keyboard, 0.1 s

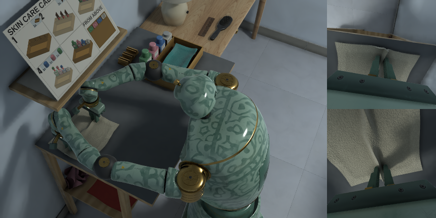R -307 1466 1064, -1 100 -1, -84 0 55, 13. L -403 1466 909, 0 100 0, -83 0 55, 13. Base. Camera 1481, 1 79 61, 100 -1 0

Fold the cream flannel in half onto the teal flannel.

R> x7 L> f1 s1 x7
